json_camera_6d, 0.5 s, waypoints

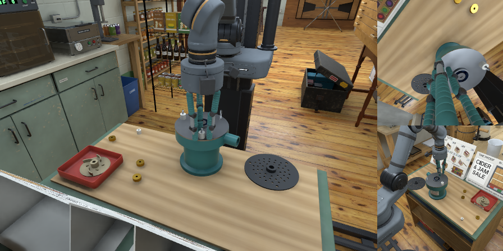R 36 21 623, 2 85 52, -92 -19 34, 29. Base. Camera 1334, -2 -85 -52
{"arm": {"position": [0.036, 0.021, 0.623], "rotation": [-0.386, 0.491, -0.781, -0.922, -0.185, 0.340], "gripper": 0.029}, "base": [0.000, 0.000, 0.000]}

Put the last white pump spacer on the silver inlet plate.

{"arm": {"position": [0.004, -0.041, 0.622], "rotation": [-0.382, 0.488, -0.785, -0.924, -0.183, 0.336], "gripper": 0.029}, "base": [0.000, 0.000, 0.000]}
